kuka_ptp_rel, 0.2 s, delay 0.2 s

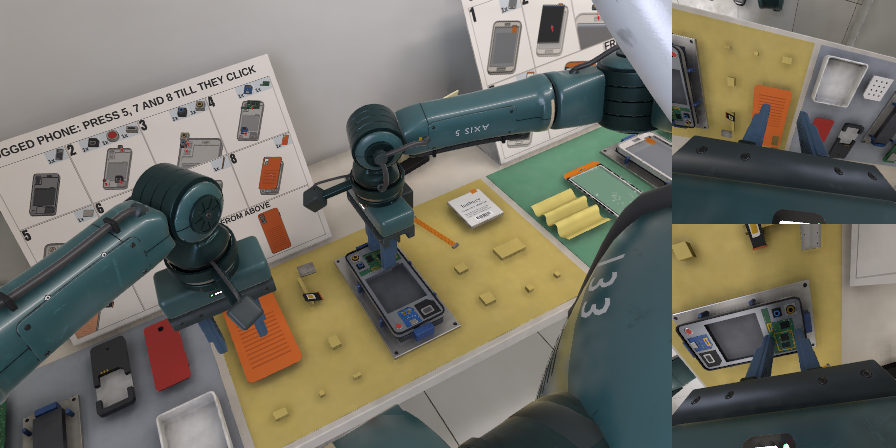R joints 74 14 -86 82 -107 87 -18, 479 -11 860, 3 1 -100, 100 -7 3, 30. L joints 91 55 -97 115 88 -85 55, 410 223 932, 0 0 -100, 9 100 0, 39. Torso joints 392. Base. Camera 39 223 1422, 66 -26 -70, -47 -87 -13

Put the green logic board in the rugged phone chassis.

R: PTP_REL {A1 0.38, A2 0.14, A3 0.25, A4 0.57, A5 0.33, A6 0.51, A7 0.34}
R: GRIP(39.6)
